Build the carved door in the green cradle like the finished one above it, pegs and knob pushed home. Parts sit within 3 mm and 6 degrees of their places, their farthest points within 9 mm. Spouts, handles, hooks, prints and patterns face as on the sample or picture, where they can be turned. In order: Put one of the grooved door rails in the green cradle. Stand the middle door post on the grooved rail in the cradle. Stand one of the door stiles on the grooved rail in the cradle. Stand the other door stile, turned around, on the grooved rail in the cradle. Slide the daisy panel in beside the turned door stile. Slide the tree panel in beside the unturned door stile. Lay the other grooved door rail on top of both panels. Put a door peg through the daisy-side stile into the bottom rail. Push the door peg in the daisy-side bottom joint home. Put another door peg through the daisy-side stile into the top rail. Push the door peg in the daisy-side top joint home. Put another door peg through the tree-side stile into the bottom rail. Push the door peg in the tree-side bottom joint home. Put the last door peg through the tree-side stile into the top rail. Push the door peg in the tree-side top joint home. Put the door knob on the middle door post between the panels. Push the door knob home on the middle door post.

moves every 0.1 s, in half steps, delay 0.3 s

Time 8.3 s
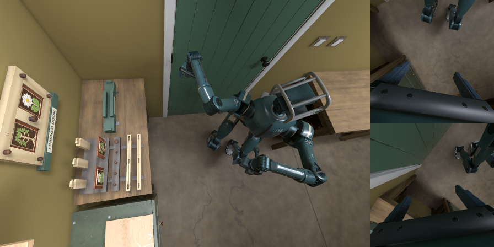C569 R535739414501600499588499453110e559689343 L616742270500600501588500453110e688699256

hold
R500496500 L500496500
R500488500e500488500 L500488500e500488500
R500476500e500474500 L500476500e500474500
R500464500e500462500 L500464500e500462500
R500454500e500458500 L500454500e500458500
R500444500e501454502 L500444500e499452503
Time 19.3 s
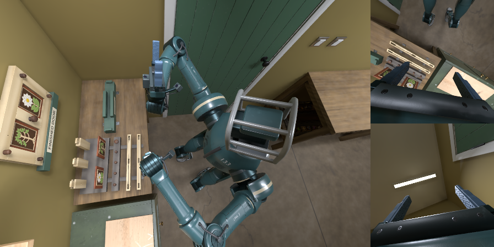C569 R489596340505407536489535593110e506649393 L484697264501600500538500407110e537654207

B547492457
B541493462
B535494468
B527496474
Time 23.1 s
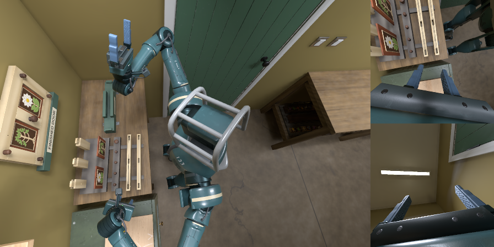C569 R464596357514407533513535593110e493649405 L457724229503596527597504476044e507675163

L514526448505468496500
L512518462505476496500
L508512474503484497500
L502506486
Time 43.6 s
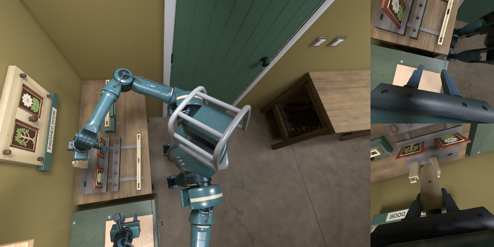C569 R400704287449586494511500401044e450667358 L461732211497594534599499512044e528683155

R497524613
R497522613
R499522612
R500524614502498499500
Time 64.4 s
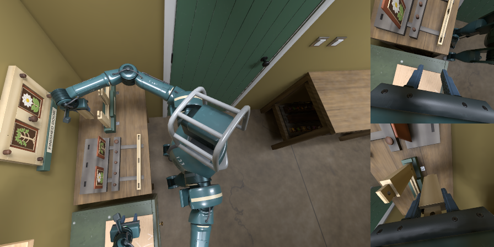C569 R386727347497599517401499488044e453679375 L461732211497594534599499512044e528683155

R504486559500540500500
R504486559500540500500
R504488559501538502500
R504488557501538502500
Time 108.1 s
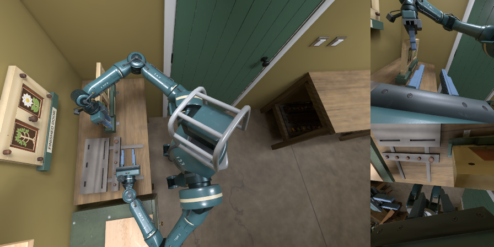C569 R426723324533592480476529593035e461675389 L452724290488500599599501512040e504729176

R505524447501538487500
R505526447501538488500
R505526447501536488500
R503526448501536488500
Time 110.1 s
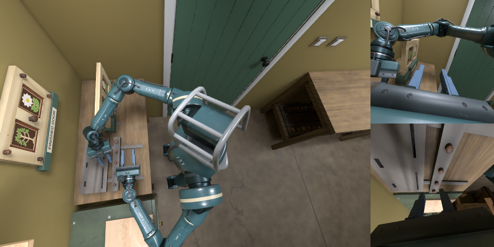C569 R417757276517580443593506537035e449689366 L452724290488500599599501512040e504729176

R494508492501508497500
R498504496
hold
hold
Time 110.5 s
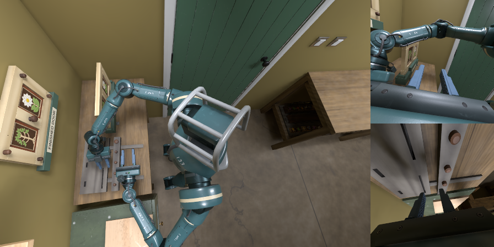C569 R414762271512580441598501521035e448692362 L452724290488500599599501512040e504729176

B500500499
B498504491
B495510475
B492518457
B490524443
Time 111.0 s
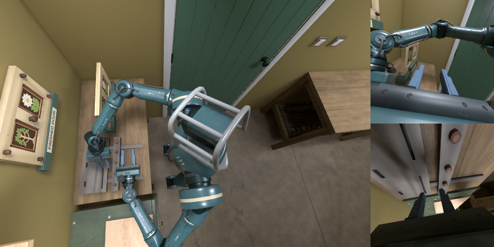C569 R414762271512580441598501521035e448692361 L452724290488500599599501512040e504729176

B489528435
R499500498 B488529432
B489527436
B490523445
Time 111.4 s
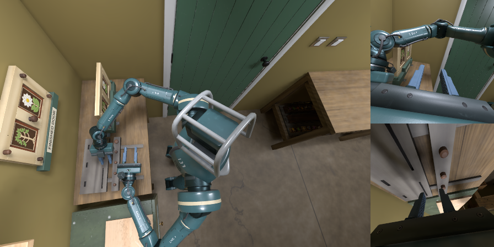C569 R417762280505580440599501510035e460692365 L456724294499500600600501501040e495729175

B493517459
B496510476
hold
hold
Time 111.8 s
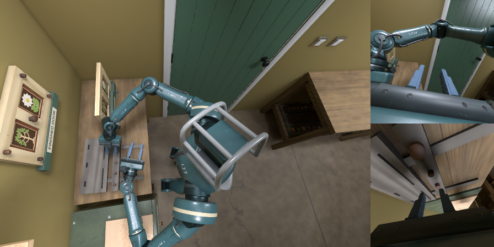C569 R422762292494580441600501492035e481692368 L464724299517500599599501483040e480729175

hold
hold
hold
R500512500500500500490
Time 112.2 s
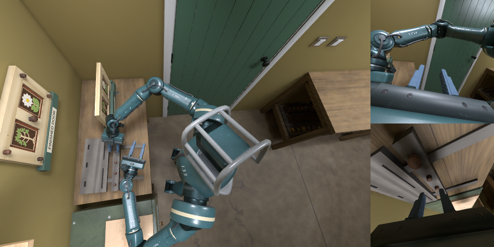C569 R424762295492580441599501487035e485692369 L466724300521500598598501479040e477729176

R500524500
R500540500
R497546499
R500542500
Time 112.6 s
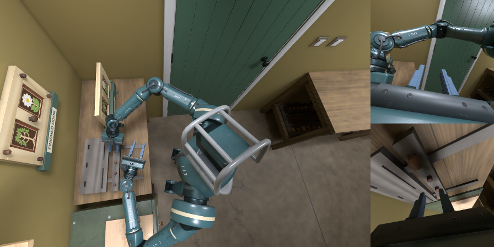C569 R424764295492580441599501487028e485692369 L466724300521500598598501479040e477729176

R500528500
R500514500
hold
hold
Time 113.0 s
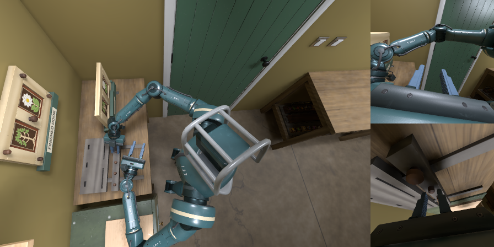C569 R424772295492580441599501488025e485698367 L466724300521500598598501479040e477729176

R500500500500502500475
hold
hold
hold
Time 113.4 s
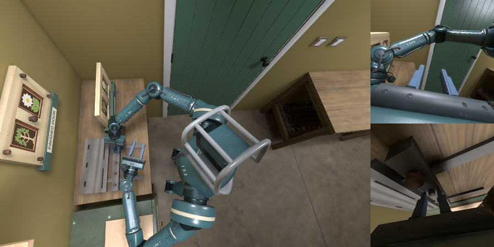C569 R424773295492580441599501487025e485699366 L466724300521500598598501479040e477729176

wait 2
R500484500
R501464502
R501442506501498502500
R503430512502494505500
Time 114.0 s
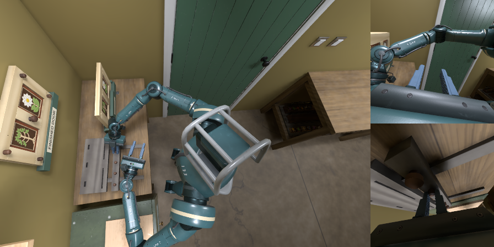C569 R424773295491580441599501487014e485699366 L466724300521500598598501479040e477729176

R506434534509488511500
R514448557517482519500
R516460572519478522500
R517464573519476524500
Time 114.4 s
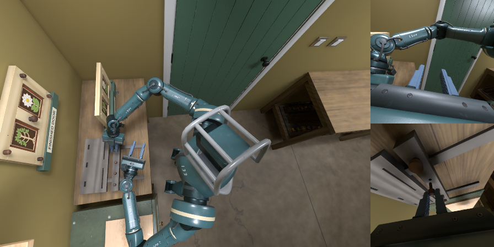C569 R424763296491580441599503488014e486692370 L466724300521500598598501479040e477729176

R513470573519476524500
R511474574519476524500 L498498501500500500510
R507480576521478523500 L486494508496498500500
R504486579521478523500 L471488517494496501500
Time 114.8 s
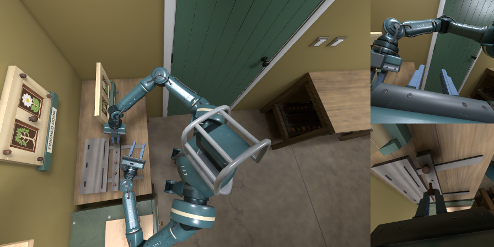C569 R427753309486586450598519504014e492682379 L466724300521500598598501479040e477729176

R503492580519478524500 L446476531487492501500
R499496581519476524500 L425468542483488501500
R496500580519476524500 L413460550478488501500
R494502581521478523500 L409462551478486501500
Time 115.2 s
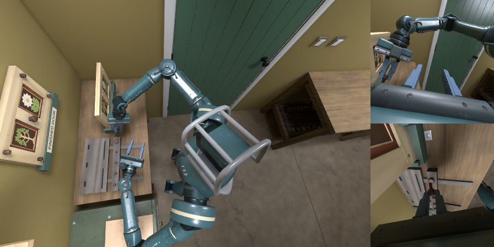C569 R429748325478589461591533524014e501677387 L463722302520502598598501480050e474726177

R493504582521478523500 L407460552477486502500
R493504584519478524500e539502524 L407462552477486502500
R493504584519478524500 L407462552477486502500
R493502582519478524500 L407464552478486501500
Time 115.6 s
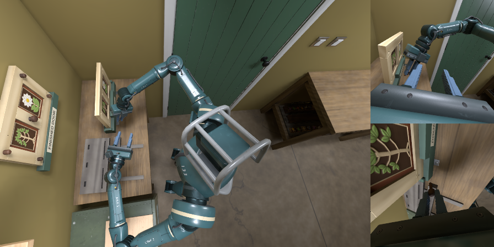C569 R429748342468590470579543544014e510678393 L446715312512516598599499489050e461710186

R494502581519478524500 L408470554477484502500
R494502581519478524500 L410484558474484501500
R493502582519478524500 L423512563474484501500
R493504582521476523500 L440540562477486502500
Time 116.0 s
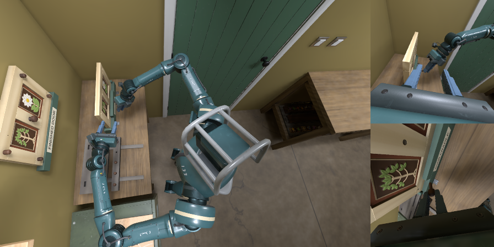C569 R427749360457587477562548562014e518679398 L427707323502532595600498498050e453693202

R492506580521476523500 L462548547483488501500
R490510577520478526500 L480538529489492500500
R487514574520478526500 L493522514494496501500
R486518572519476524500 L498512505
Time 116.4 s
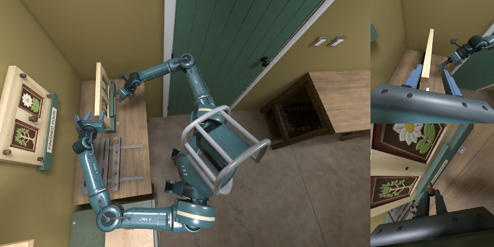C569 R426749377446582481542546578014e526683402 L411708336493548587600499509050e452684223

R481522572519476524500 L499504503
R480528568520476526500
R476534563522476525500
R475540561522478525500
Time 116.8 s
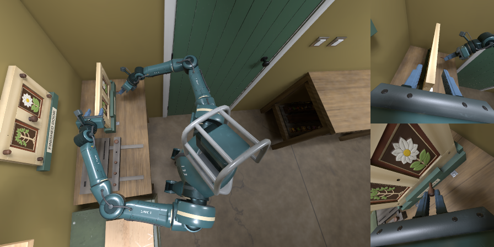C569 R424752393435574482521539590014e531689404 L408713340489553584599499513050e452684229

R469540559521478523500
R466536552519480522500
R464524531514486516500
R465512511
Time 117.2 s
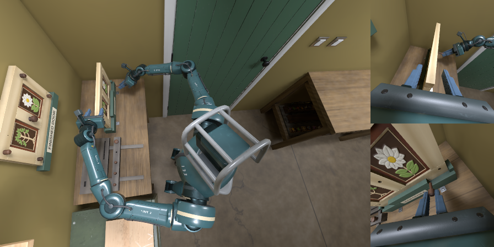C569 R419759407426565481499527596014e529699403 L408714340489553584599499513050e452684230

R476502500
R489498500
L500500500
R500500500500498500500
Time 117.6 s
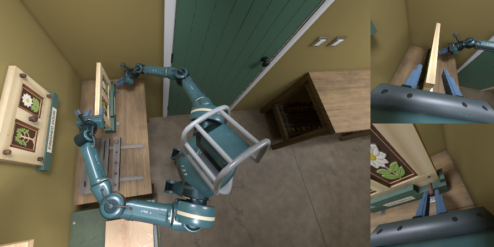C569 R412765414421558479487518598014e521709397 L408714340489553584599499513050e452684230

hold
hold
hold
R492500497501500502500 L499508512500500500486
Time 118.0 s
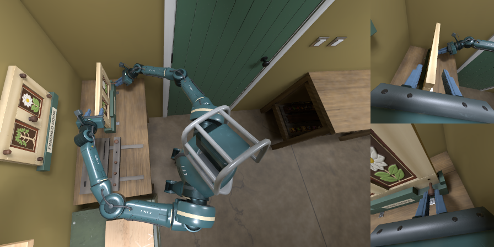C569 R411764414421558479487517598014e519709397 L408714340490553584599499513050e452684230

R483498497 L497516523
R478498494501500502500 L496524537
R479498496 L492526541
R478498494 L495524539
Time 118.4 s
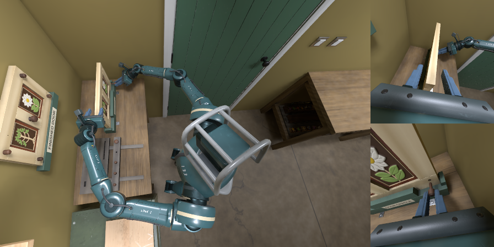C569 R410764414421558479486517598014e519709396 L408715341490553584599499513043e453685230

R468498492 L494520531500500500474
R467498490 L494512516
R469496490
R476496491
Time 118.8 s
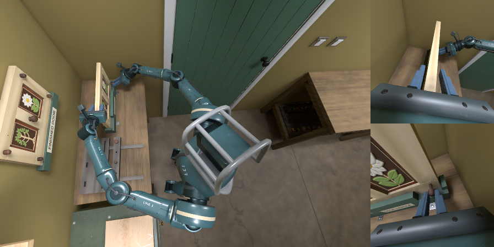C569 R407764413421558479487517598014e515710394 L407720350490553584599499512031e455689240

hold
hold
hold
hold
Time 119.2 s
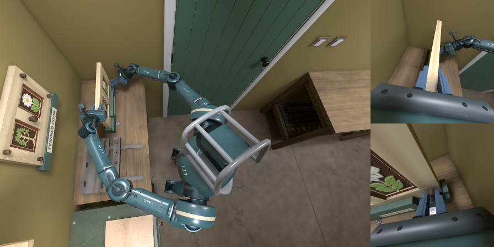C569 R403764413421558479487516598014e510710391 L407721351490553584599499513022e456690244

hold
L496502500
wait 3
R494498496
R500500500500500500510
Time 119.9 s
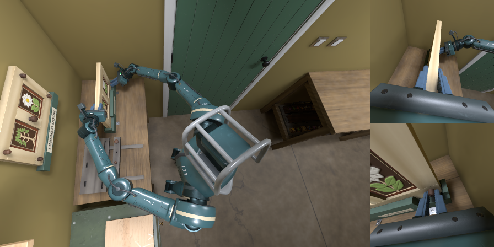C569 R403764413421558480487516598014e510710390 L407721351490553584599499512022e456690244

R500500500500500500507
hold
hold
R503500501
R516502502
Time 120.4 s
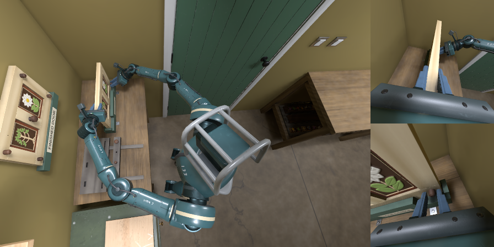C569 R403764413421558479487516598021e510710391 L406721350490553584599498512022e456690244

R528504503
R523502503
R509500500
R502500499
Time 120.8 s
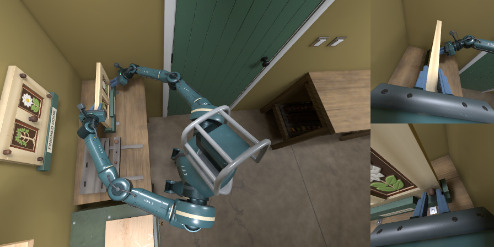C569 R404764413421558479487516598021e512710392 L406721350490553584599499512022e456690244

hold
R500500500500500500478
hold
hold
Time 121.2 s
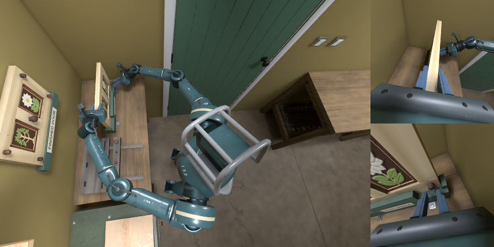C569 R408764413421558480487516598021e516710394 L406721350490553584599499512022e456690244

hold
hold
hold
R496500500
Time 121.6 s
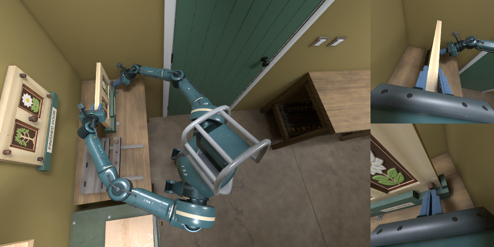C569 R408764413421558480487516598000e516710394 L407721350490553584599499512022e456690244

R490500498
R484498494
R478498490
R474494485
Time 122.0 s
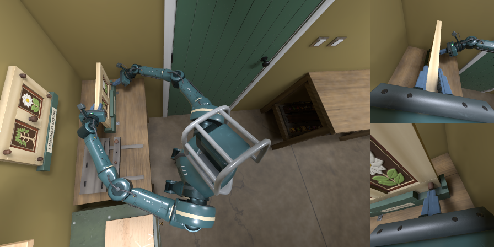C569 R407764413421558480487516598000e516710394 L407721350490553584599499512022e456690244

R470494482
R470494481
hold
hold
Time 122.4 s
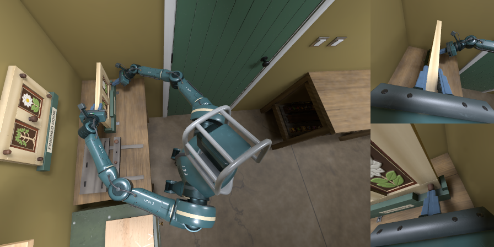C569 R406764413422559480487516598000e513710393 L407721351490553584599499513022e456690244

hold
R501496493499500503500
R531500495497502499534e543482529
R548508479493508490500
R551504453488516483500
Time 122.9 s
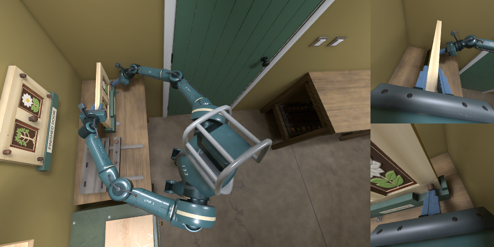C569 R406765413422560481488516598000e513709393 L407721351489553584599499513022e456690244

R540502428482520479500 L499502498501498502500
R530504419479522477500
R524506415478524475500
R523504418480524474500
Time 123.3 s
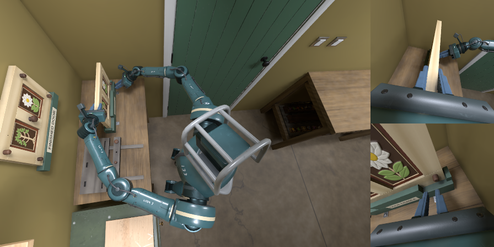C569 R413765408425563482494521598021e522703399 L406721350490553584599499512022e456690244

R523504418481524476500
R522504416479524477500e478460490
R524506415478524475500e483484492
R522506416480524474500e486500493
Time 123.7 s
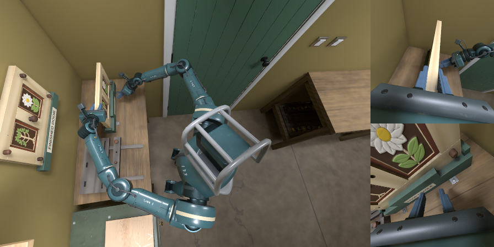C569 R419765390433573483514534593034e522691401 L407721350490553584599499513022e456690244

R522504416480524474500e483504492
R521504414478524475500e477506488
R521502414479524477500e477502488
R521502414481524476500e470496482
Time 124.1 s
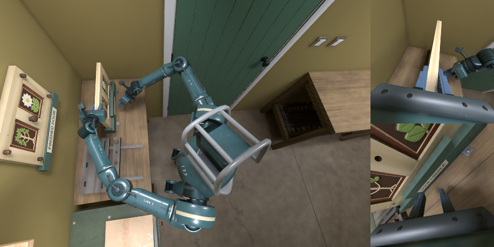C569 R423766373443581482535543583034e518686399 L407721350490553584599499513022e456690243

R519500415481524476500
R521504414481524476500
R520500412479524477500
R521502414479524477500
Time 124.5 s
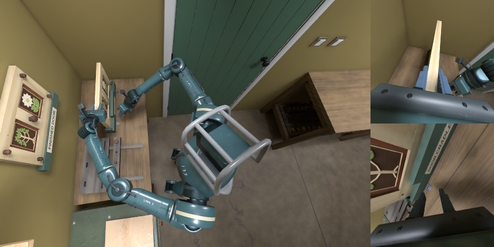C569 R427766355454586479556547568034e513686396 L407721350490553584599499513022e456690243

R518500413479522477500
R518500413481522476500
R517502414481524476500
R510500415479524477500e463506466
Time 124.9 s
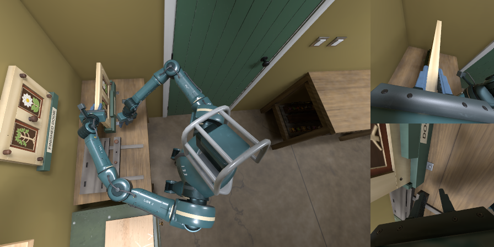C569 R432767336465590472574544550034e506685391 L407721350490553584599499513022e456690243

R504500415479522477500e461508462
R498500416479522477500e460514459
R491500416481524476500
R487498416481524476500
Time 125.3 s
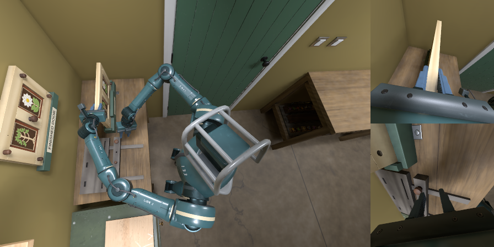C569 R435767318475590464588536530034e498687385 L407721350490553584599499513022e456690243

R480496415479522477500
R474498417479522477500
R470500422481522478500
R470498428482522479500
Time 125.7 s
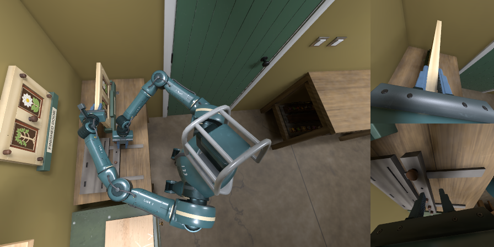C569 R433766300484587454597523510034e490690376 L407721350490553584599499513022e456690243

R476498445486516484500
R485498465491510491500
R491500484496504495500
R495500493497502499500
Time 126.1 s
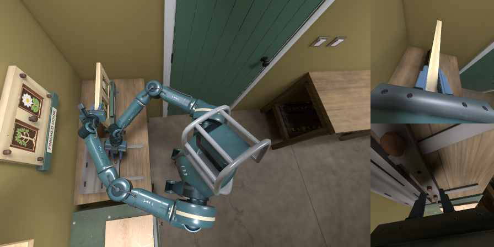C569 R428766284490582444599507492034e483696365 L407721350490553584599499513022e456690244

hold
hold
hold
hold
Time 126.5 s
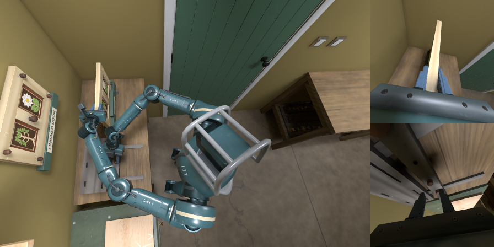C569 R425766279491580441599501487034e482698361 L407721350490553584599499513022e456690243

hold
R498516501500500500491
R497532499
R499538498
R498532501
R501520502
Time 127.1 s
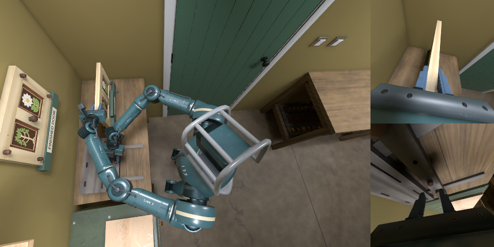C569 R425767279491580441599502487033e482699360 L407721350490553584599499513022e456690243

hold
hold
R498500501499502498475
hold
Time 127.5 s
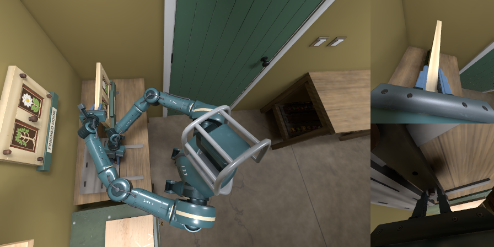C569 R425773279491580441599502487025e482703359 L407721350490553584599499513022e456690243

R500500500500500500500
hold
hold
hold
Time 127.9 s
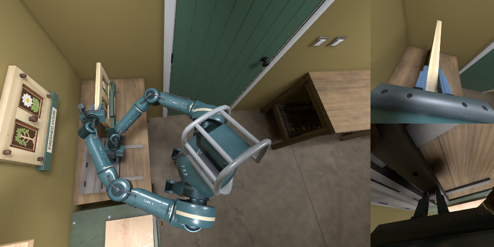C569 R425773279491580440599501487015e482703359 L407721350490553584599499513022e456690243

R498484501
R500466500
R504444505501498502500
R514434511503496503500
R535446535509488511500
